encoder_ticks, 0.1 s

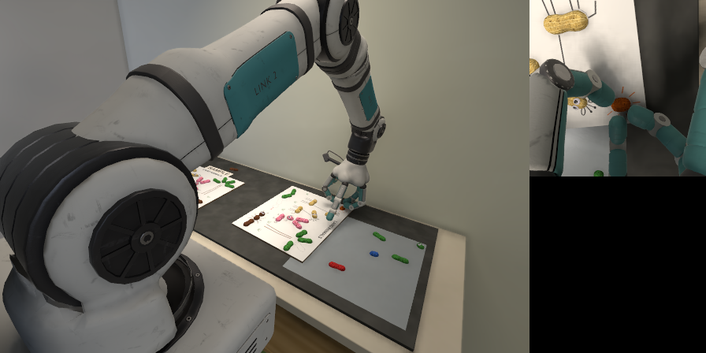R joints 3 58 70 9 56 60, 713 3 28, -5 13 -99, 37 -92 -14, 20, tips 0 -18 132, 112 -36 130, 10 14 132, -11 15 132, -109 -35 133. Torso joints 669. Base. Camera -16 -209 453, 74 51 -43, 58 -81 3
2077,2704,2839,2146,2690,2736,20,0,-18,132,112,-36,130,10,14,132,-11,15,132,-109,-35,133,669,0,0,2048

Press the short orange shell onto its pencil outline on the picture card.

2076,2703,2841,2146,2689,2737,20,0,-18,132,112,-36,130,11,14,133,-10,14,132,-113,-36,129,669,0,0,2048
